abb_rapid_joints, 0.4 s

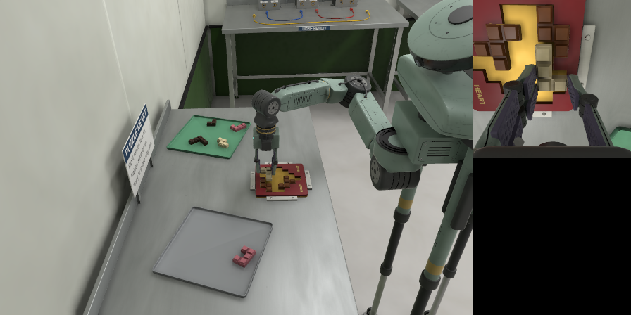R joints 86 101 -74 120 108 -97 -54, 592 -164 900, 1 0 -100, 100 1 1, 38. Torso joints 588. Base. Camera 605 918 1712, 6 -81 -58, -100 -4 -5
MoveAbsJ [86.1,101.5,-74.3,119.7,107.5,-97.2,-54.3], vmax, fine, tool0;
g_MoveTo 38.2;
Set_torso [588.1];
Set_base [0.0,0.0,0.0];

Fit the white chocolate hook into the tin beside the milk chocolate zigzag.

MoveAbsJ [86.0,101.3,-74.7,119.8,107.2,-97.1,-54.1], vmax, fine, tool0;
g_MoveTo 35.5;
Set_base [0.0,-0.1,0.0];
